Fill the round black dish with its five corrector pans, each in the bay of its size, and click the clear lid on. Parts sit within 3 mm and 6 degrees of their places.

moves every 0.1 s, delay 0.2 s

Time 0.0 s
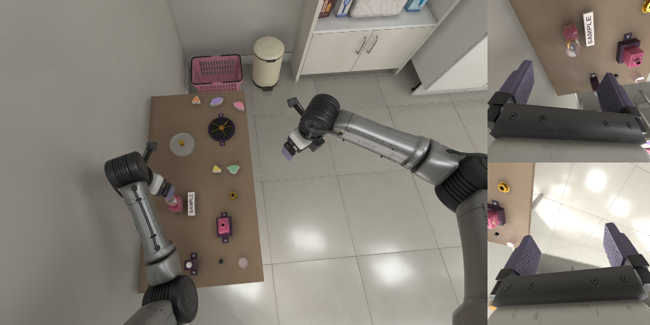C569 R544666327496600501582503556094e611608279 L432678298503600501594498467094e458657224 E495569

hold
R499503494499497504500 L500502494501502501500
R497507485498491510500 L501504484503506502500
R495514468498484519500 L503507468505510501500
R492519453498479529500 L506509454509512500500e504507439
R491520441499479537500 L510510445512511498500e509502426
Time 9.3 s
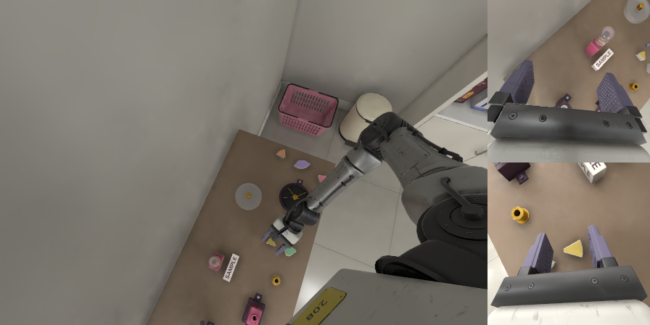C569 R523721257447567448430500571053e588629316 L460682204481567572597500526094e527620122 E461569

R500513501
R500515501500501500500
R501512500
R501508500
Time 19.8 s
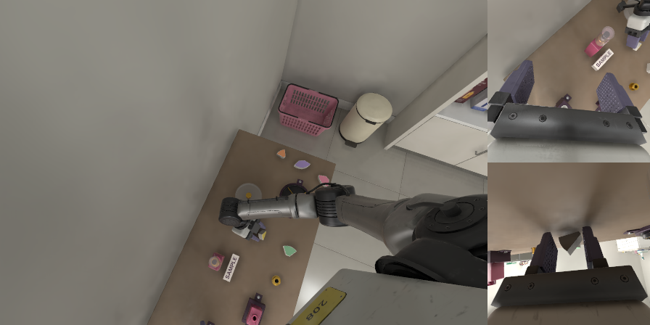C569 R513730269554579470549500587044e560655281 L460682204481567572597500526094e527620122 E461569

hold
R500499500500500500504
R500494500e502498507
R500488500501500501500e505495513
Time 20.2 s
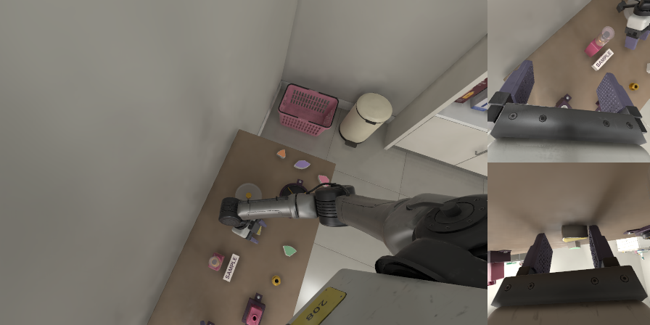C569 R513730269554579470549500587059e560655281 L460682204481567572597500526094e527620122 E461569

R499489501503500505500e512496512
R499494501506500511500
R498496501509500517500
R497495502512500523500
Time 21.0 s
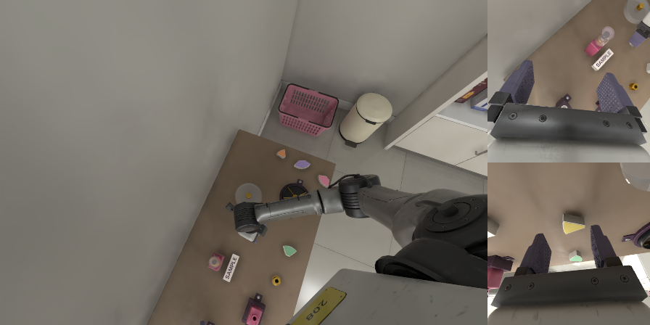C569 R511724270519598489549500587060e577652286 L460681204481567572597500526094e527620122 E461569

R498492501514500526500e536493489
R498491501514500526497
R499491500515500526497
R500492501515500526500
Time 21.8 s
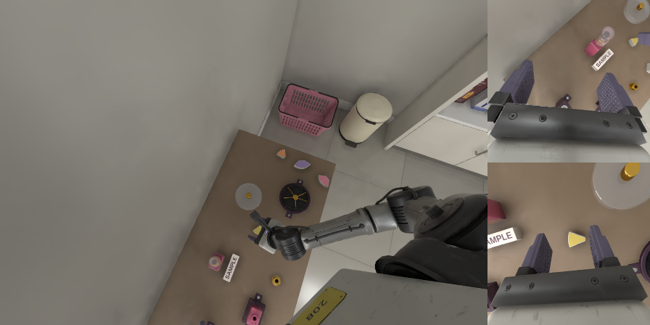C569 R510717270447580530549500587057e605646276 L460681204481567572597500526094e527620122 E461569

R502501499510501518500
R501502500509501516500
R501502500508500512500e500502476
R500501501505499507500
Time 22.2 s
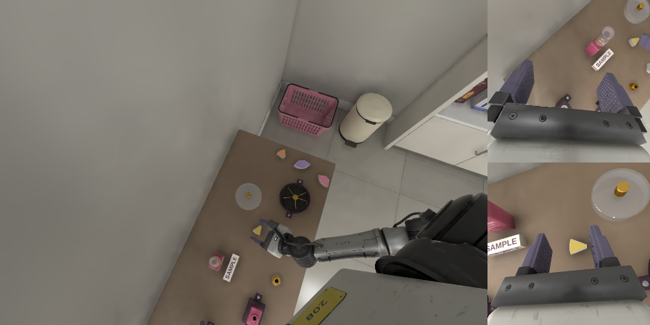C569 R511716270428556541549501587057e612646260 L460682204481567572597500526094e527620122 E461569

hold
hold
hold
R498505503497504495500
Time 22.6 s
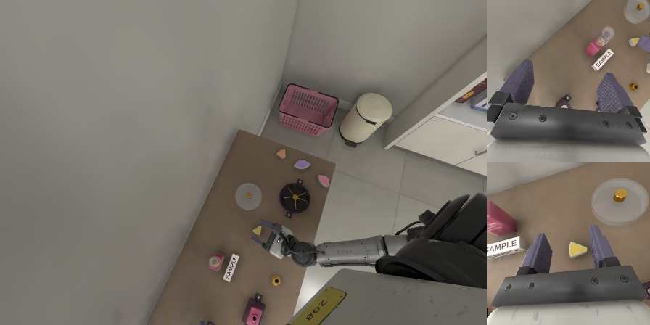C569 R511717270423547543548500587057e612647254 L460682204481567572597500526094e527620122 E461569

R497510508493507489500
R496513508491508487500
R498513508492507487493
R499512505495504491500
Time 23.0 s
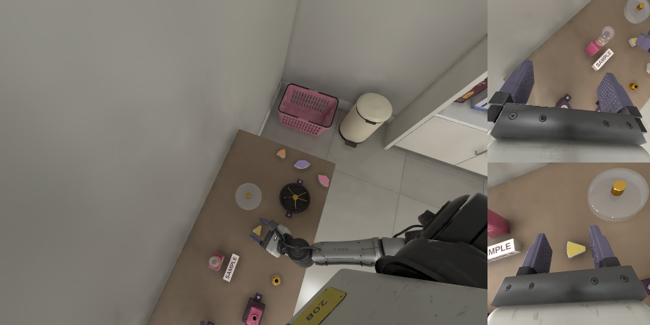C569 R510720272431557544554500584057e611648252 L460682204481567572597500526094e527620122 E461569

R500510501497502496491
R500511499
R500511499500500500495
R500508501
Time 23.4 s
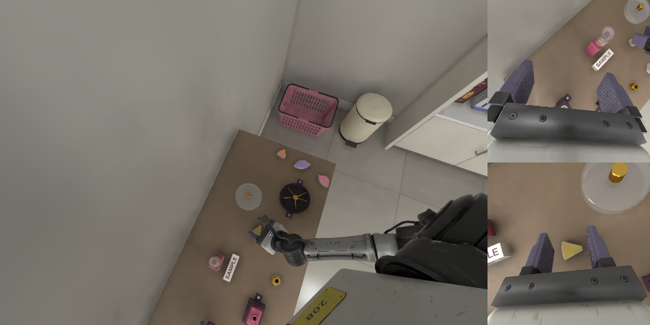C569 R510725273440567544559500581048e607650255 L460682204481567572597500526094e527620122 E461569

R501505501500500500483
hold
hold
hold
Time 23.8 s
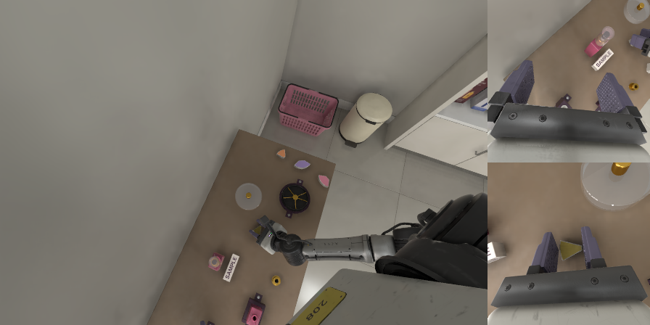C569 R510728273440567544559500581034e605651254 L460682204481567572597500526094e527620122 E461569

R500499500
R500495500
R500492500500499500500
R500490499500495500500
R501488501500489501500
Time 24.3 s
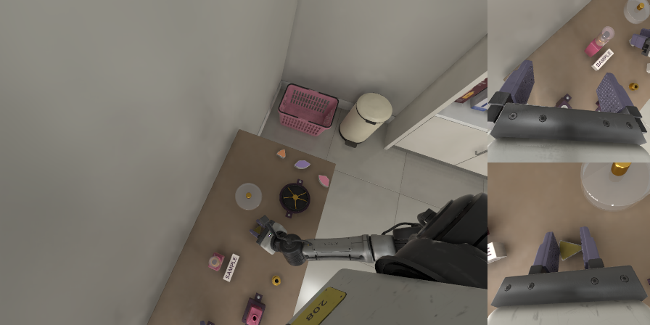C569 R510727273440567544559500581033e605650254 L460682204481567572597500526094e527620122 E461569

R505485504500481501500
R510483507500475500500
R515485509500472500500
R517489510500472500500
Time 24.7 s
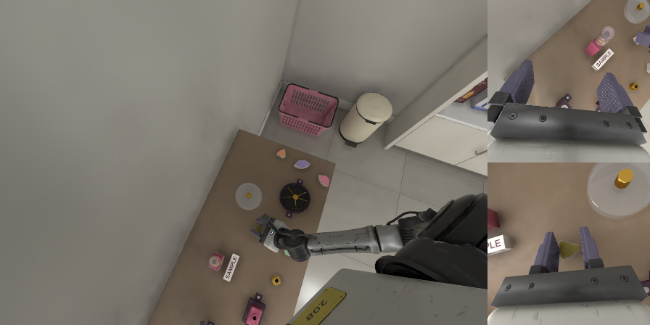C569 R510722274433566534545500589033e610647263 L460682204481567572597500526094e527620122 E461569

R519491510500472500500
R520493511500472500500
R521495512499472500500
R522496512499472500500
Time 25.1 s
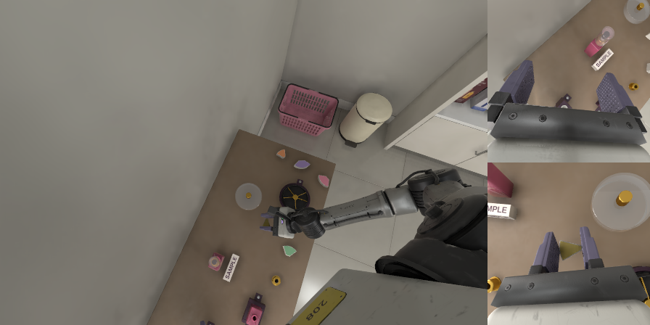C569 R517716277425566505507499600033e615636287 L460682204481567572597500526094e527620122 E461569

R522497512500472500500
R523498511500472500500
R523499512500472499500
R523500512500472499500e485482527
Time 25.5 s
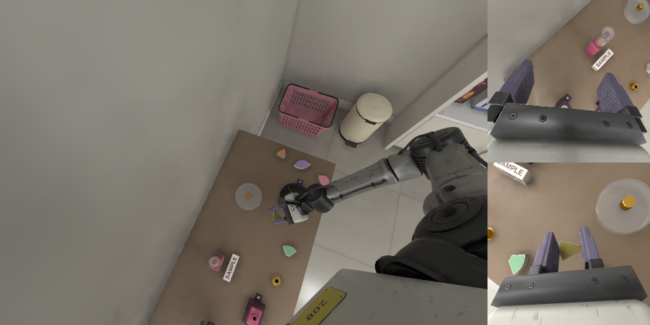C569 R526714282429566475467499594033e613624306 L460682204481567572597500526094e527620122 E461569

R523500513500472500500e485486521
R524500513500472500500e487490516
R524501513500472499500
R524502512500472499500
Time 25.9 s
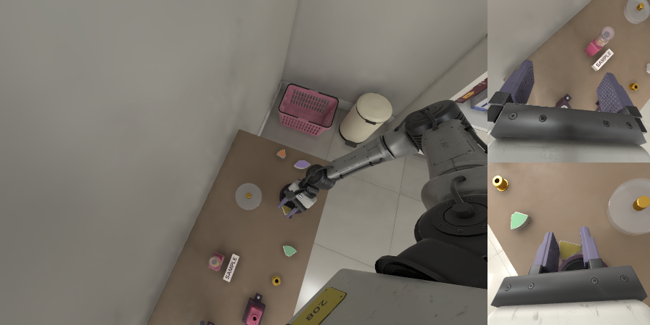C569 R536714287445566449432499573033e608616317 L460681204481567572597500526094e527620122 E461569

R523503513500472500500
R524504513500472500500
R524505514500472500500
R523505514500473500500
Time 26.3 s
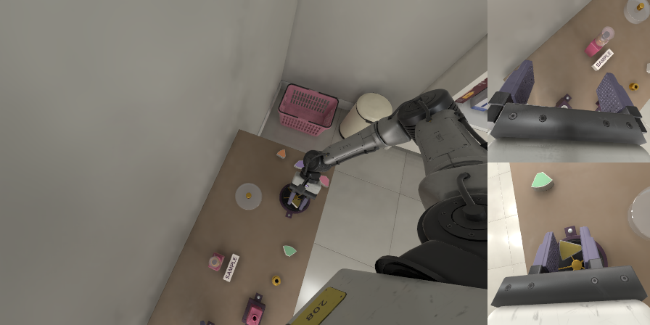C569 R547715293470567432408500540033e603614321 L460682204481567572597500526094e527620122 E461569

R517506510500478499500
R511507506500485499500
R505508502500492500500
R502508501
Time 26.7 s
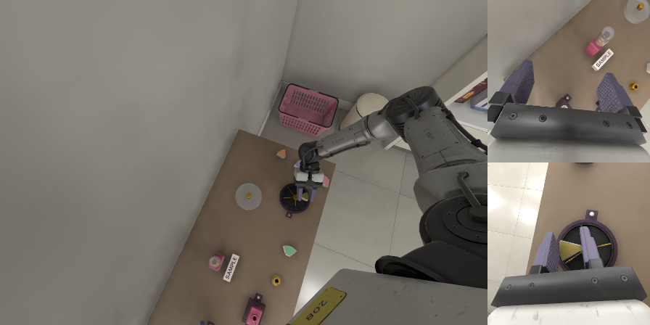C569 R556717298497566425400500504033e596615324 L460682204481567572597500526094e527620122 E461569

R500505500
hold
hold
R500504501500501500500
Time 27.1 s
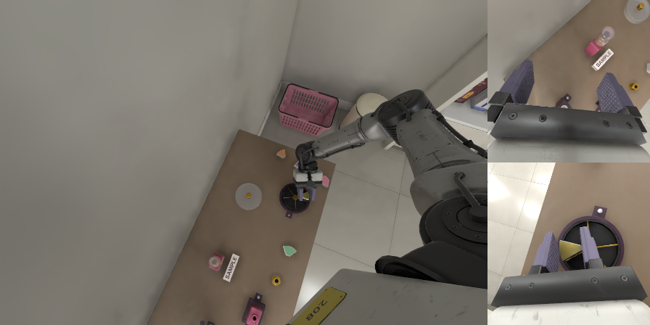C569 R557720299502566425400500497033e594617323 L460682204481567572597500526094e527620122 E461569

R500508501
R500509500
R500507500
R500505501
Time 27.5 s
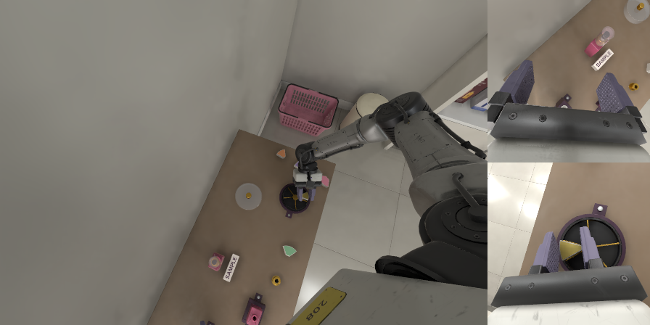C569 R557722299502566425400500498033e593618323 L460682204481567572597500526094e527620122 E461569

R500505501
R500505500
R500504499
hold
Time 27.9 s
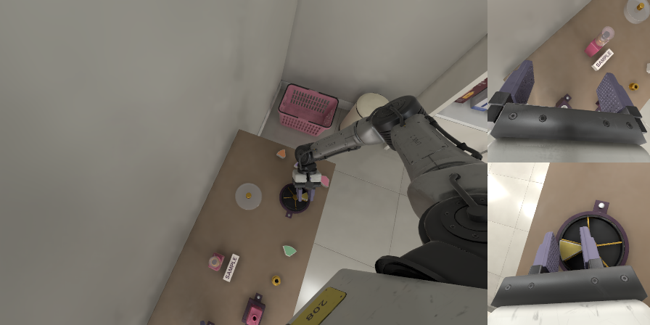C569 R557724300502566425400500498033e592620322 L460682204481567572597500526094e527620122 E461569

hold
hold
R500500500500500500510
R500500500500500500508
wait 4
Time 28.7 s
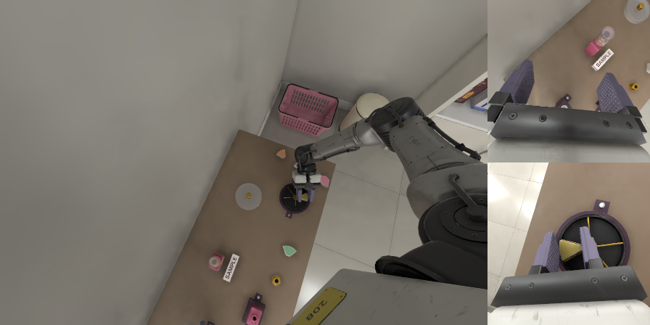C569 R557725299502566425400500498033e591621321 L460682204481567572597500526094e527620122 E461569

R500497500
R500492500
R499489500500503500500e506489506
R498488498501508500503
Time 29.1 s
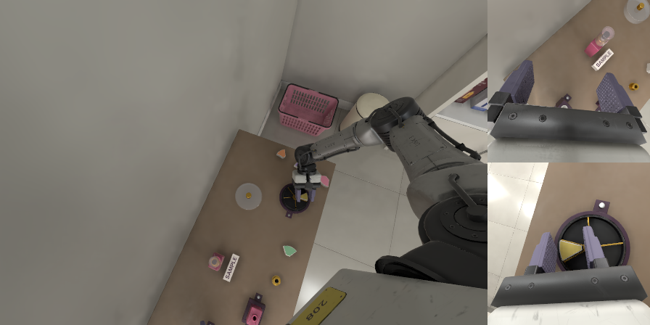C569 R557725299502566425400500498041e591621321 L460682204481567572597500526094e527620122 E461569

R495488493502515500504
R492488484502521500500
R490489478502526499506
R488492477502527499500
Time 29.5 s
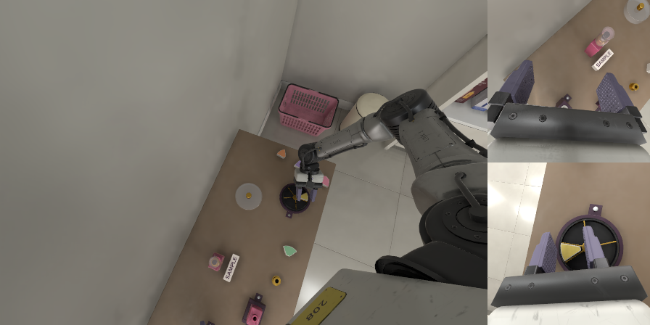C569 R556720298493568427400500509041e596616323 L460681204481567572597500526094e527620122 E461569

R488495477502527499500
R488496476502527499500
R489497476503528499503
R489498476503528499500
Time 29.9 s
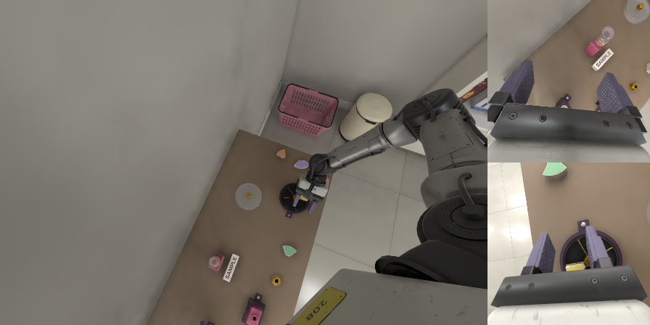C569 R552716290471570435409500541047e607612320 L460681204481567572597500526094e527620122 E461569

R489500476502527499500
R489500477502527499500
R490500477501527498503
R490501477501527498500
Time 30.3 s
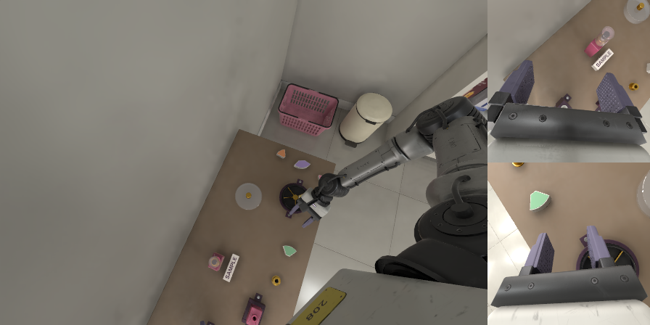C569 R547715279447573456436500577050e613613314 L460681204481567572597500526094e527620122 E461569

R490502478501527498500
R491502477501527497500e512520466
R492502477501527497500e510521464
R492503477501527497500
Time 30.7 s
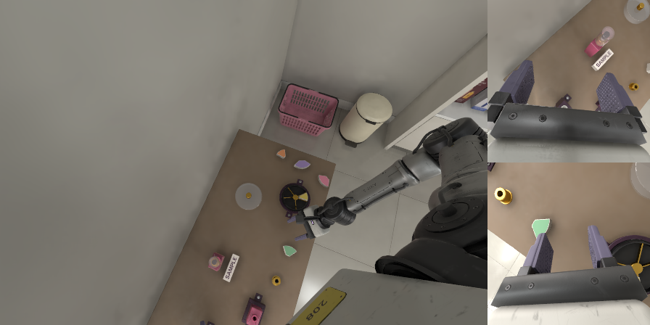C569 R543716269437575480471500596053e619619304 L460681204481567572597500526094e527620122 E461569

R492505478500527498500
R492506478500527498500
R494507481500524498500
R495507486500518498500
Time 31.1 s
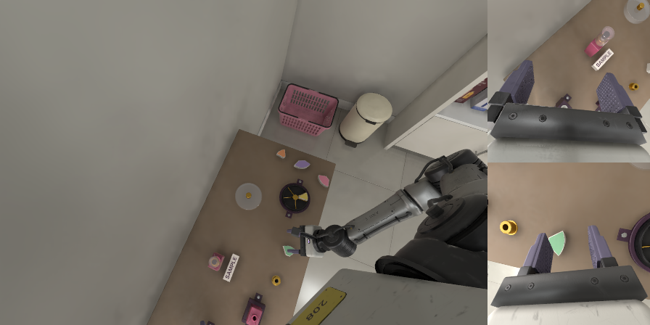C569 R539717259438578506510500599053e622629289 L460681204481567572597500526094e527620122 E461569

R497508493500511499500
R499508498
R501506500
R500503501500500500500
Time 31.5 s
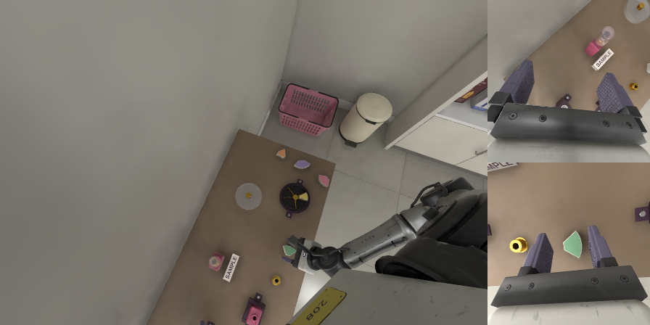C569 R537720253444580522537500593053e621636276 L460681204481567572597500526094e527620122 E461569

hold
hold
hold
R500506500500500500497
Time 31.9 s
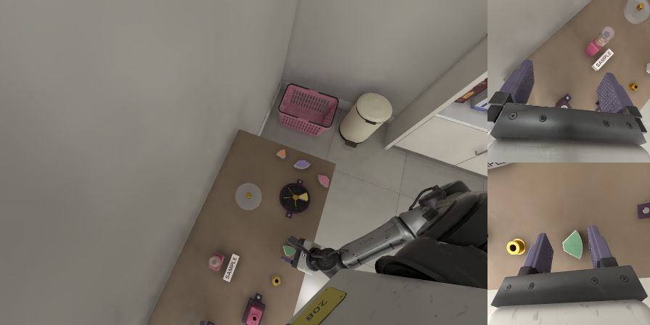C569 R537722253444580523538500593053e620637276 L460681204481567572597500526094e527620122 E461569

R500512501
R500514501
R501512500
R500508500
